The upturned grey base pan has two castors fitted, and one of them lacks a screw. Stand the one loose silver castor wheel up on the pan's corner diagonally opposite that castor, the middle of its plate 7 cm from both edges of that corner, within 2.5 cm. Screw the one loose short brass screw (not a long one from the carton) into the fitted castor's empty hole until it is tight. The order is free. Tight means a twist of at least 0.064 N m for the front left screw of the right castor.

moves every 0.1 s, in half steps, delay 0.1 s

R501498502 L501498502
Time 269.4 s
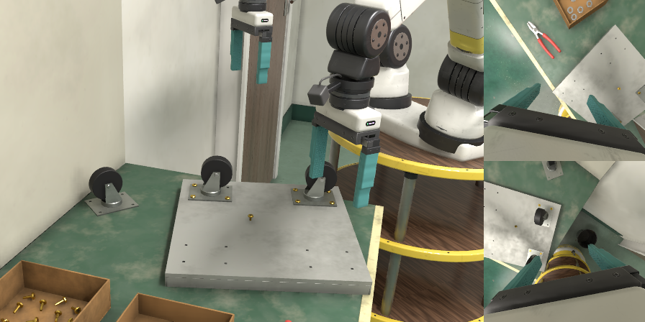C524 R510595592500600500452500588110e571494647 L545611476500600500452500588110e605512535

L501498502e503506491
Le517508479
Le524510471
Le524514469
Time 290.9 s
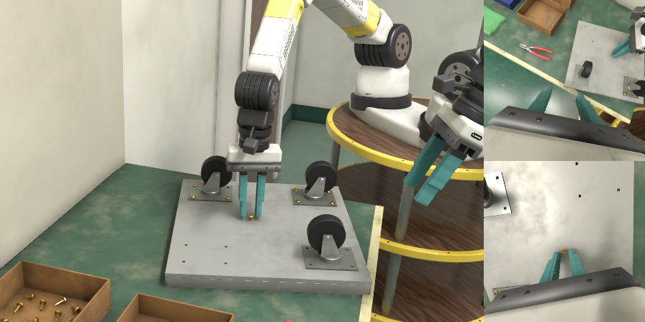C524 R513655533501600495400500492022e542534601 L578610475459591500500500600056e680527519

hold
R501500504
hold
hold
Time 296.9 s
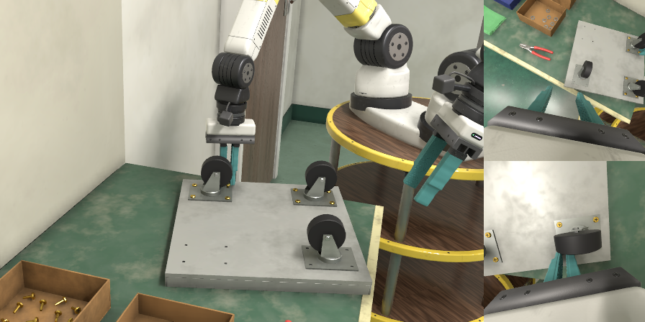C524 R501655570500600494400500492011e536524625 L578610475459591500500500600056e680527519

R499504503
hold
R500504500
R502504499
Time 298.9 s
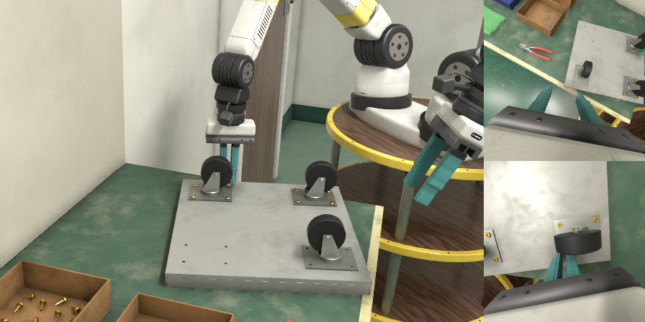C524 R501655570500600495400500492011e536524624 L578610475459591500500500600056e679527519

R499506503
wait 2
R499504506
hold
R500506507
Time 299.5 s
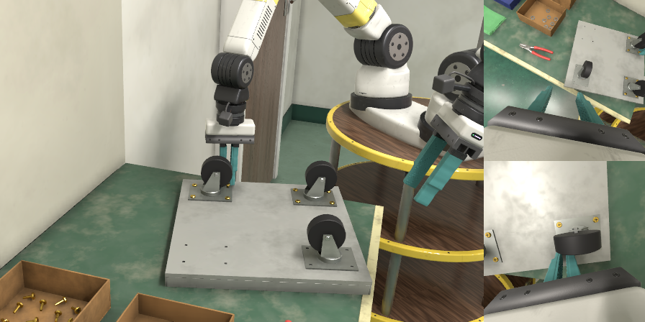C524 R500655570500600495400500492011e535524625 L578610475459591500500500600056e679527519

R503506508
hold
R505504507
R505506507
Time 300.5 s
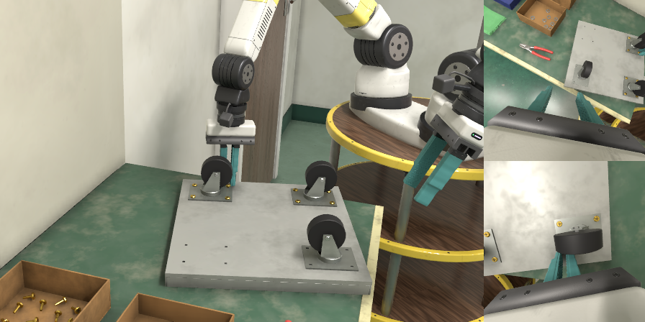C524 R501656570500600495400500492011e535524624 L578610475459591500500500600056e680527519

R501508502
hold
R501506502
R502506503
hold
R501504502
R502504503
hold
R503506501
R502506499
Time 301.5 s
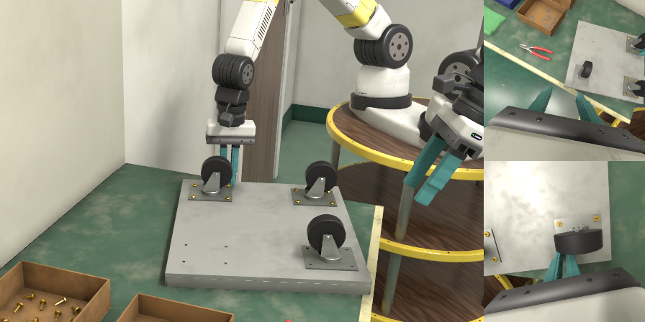C524 R501656570500600495400500492011e535524624 L578610475459591500500500600056e679527519

R500504500
R499504503498500501500
R498504501
hold
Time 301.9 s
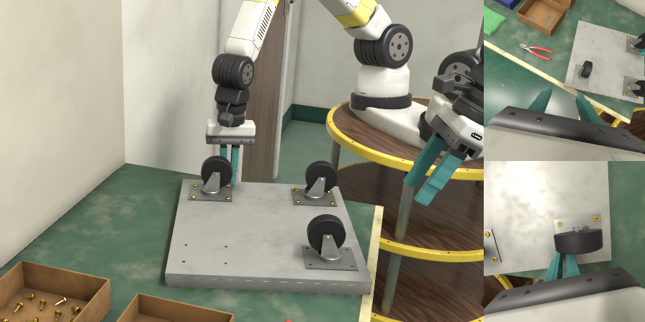C524 R501656570500600494400500492011e535524625 L578610475459591500500500600056e679527519

R498506504
R499504506
R501504504
hold
R502504506
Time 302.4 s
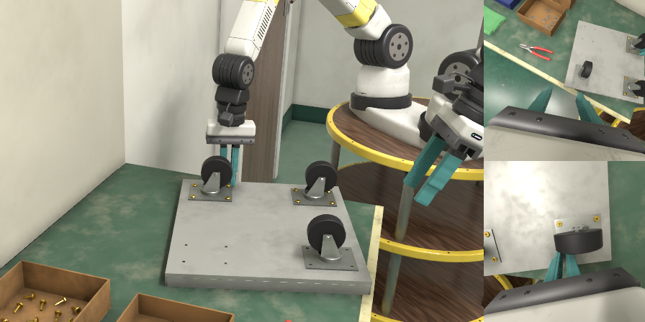C524 R501656570500600494400499492011e535524625 L578610475459591500500500600056e679527519

R503506505
R505504504
hold
R506506501
hold
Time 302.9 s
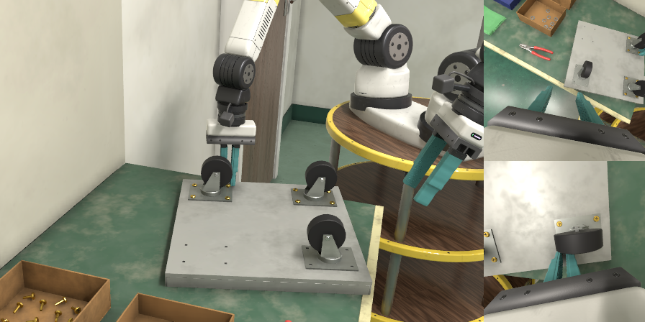C524 R501656570499600494400499492011e536524624 L578610475459591500500500600056e679527519

R504506499
R503504498
hold
R502506496
R501504494
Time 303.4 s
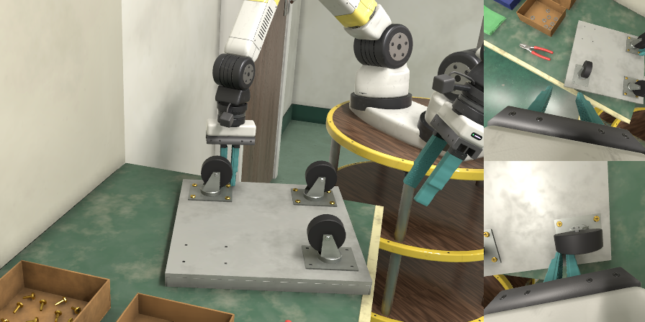C524 R501656570499600495400499492011e536524624 L578610475459591500500500600056e679527519

R499504496
R498504497
hold
R495504496
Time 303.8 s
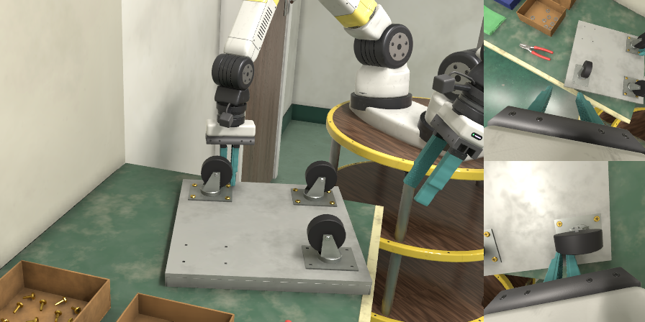C524 R501656570500600495400500492011e535524624 L578610475459591500500500600056e679527519

R494504499
R501498502500500500500
hold
hold
hold
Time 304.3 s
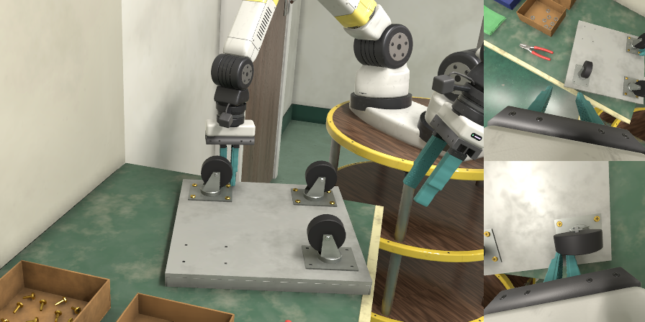C524 R501656570501600495400500492011e535524624 L578610475459591500500500600056e679527519

hold
R501498502500506500500
R503500501498536501500
R506500501498570501500
R506500501498588501500
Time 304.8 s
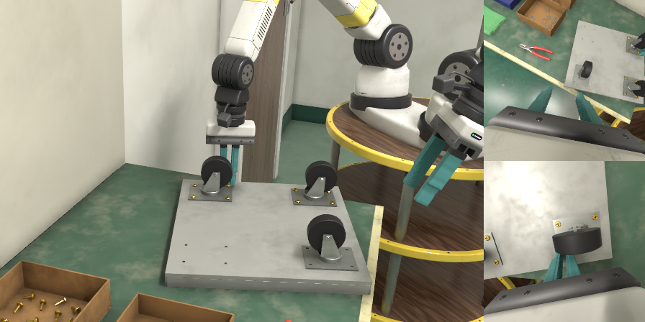C524 R501656570499600495401500510011e538523622 L578610475459591500500500600056e679527519

R504500499500594500500
R503500498500596500500
R502500499500590500510
R500500500498564501507
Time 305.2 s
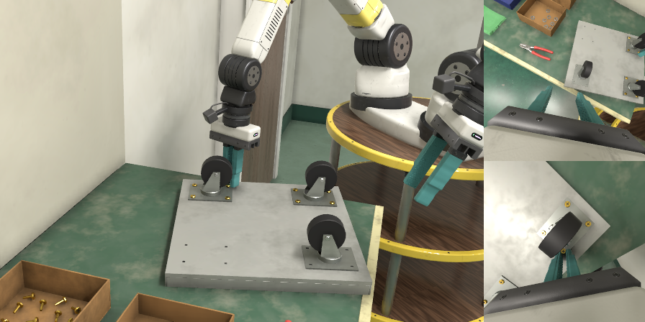C524 R503656569496600497430500571011e545521613 L578610475459591500500500600056e679527519

R497500502498528501500
R495500506498472501500
R494502509500420500500
R494502509500392500500
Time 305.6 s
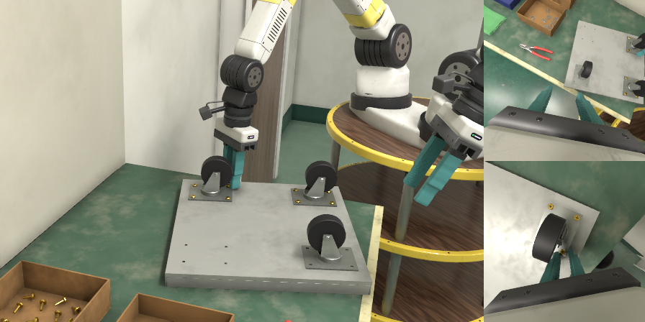C524 R502656570496600496431500572018e543521615 L578610475459591500500500600056e679527519

R495500506500384500500
R493500505500384500500
R492500503498390501482
R494498502498420501500
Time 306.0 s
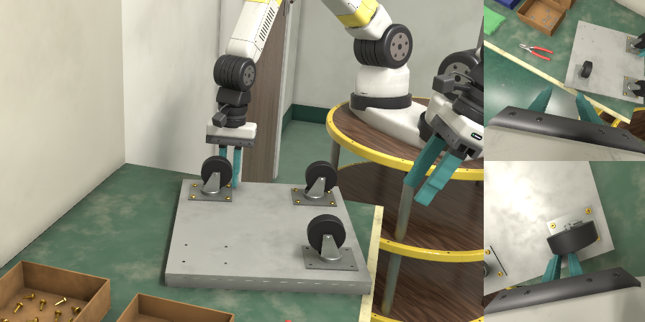C524 R501657570500600495400500494012e534525626 L578610475459591500500500600056e680527519

R498498501500464500500
R504498502500528500500
R507500503500580500500
R508500502500608500500
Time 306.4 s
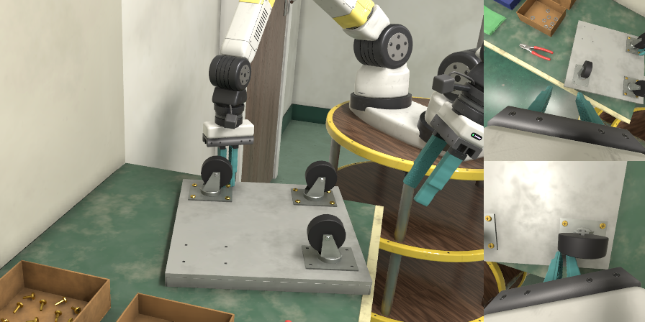C524 R500656570501600495402500479011e534525626 L578610475459591500500500600056e680527519

R509500499500618500500
R506500498500620500500
R505500497498612501510
R502498499498580501507
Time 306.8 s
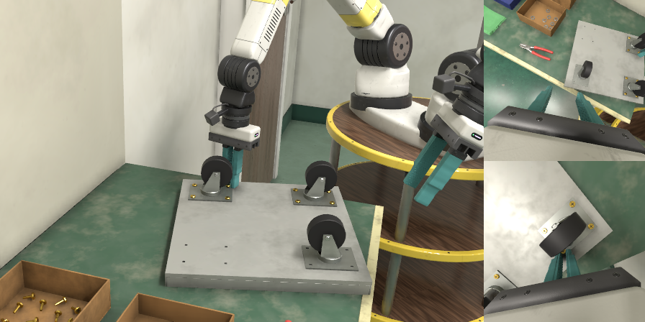C524 R503657570496600496426500567011e545521613 L578610475459591500500500600056e679527519

R498498501500546500500
R499500503499520498500
R501500502
hold
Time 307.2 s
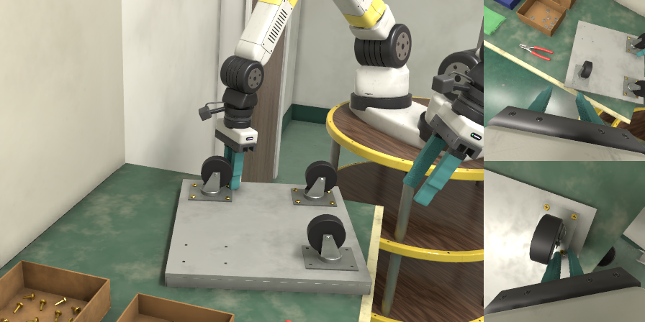C524 R502657569496600497450500586018e546521611 L578610475459591500500500600056e679527519

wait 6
R501500502
hold
hold
R499500503500456500500
R498500504500410500500
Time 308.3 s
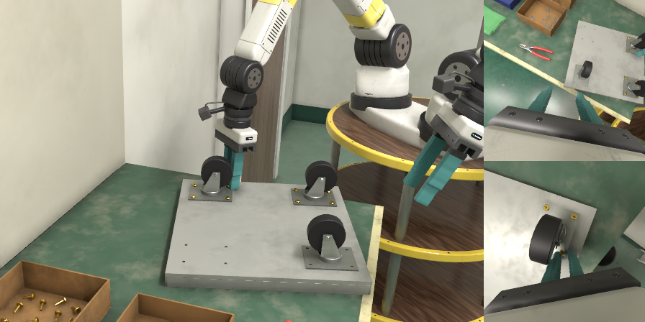C524 R503657569496600497446500584018e545521613 L578610475459591500500500600056e679527519

R495500506500390500500
R495500506498384501500
R494500502498382501500
R493500500500388500482
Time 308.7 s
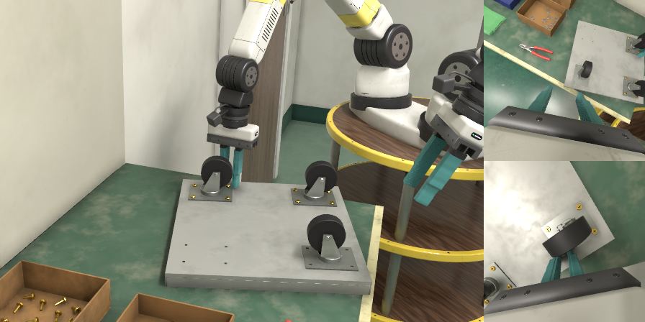C524 R502657570499600495401500516018e536524623 L578610475459591500500500600056e679527519

R494500502500420500500
R498500501498464501500
R503500501498528501500
R507500500500582500500
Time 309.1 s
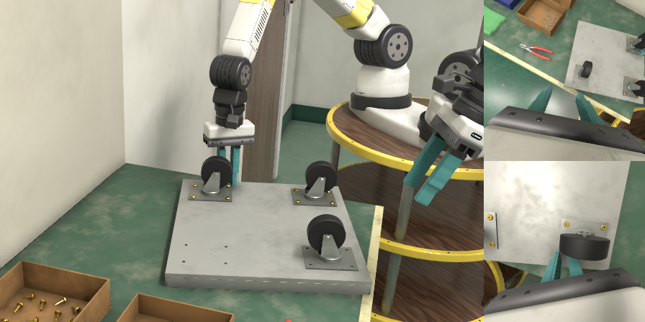C524 R500656570501600495404500472013e534526626 L578610475459591500500500600056e680527519

R511500502500608500500
R510500500499616498500
R512500499499620498500
R509500499499614498510
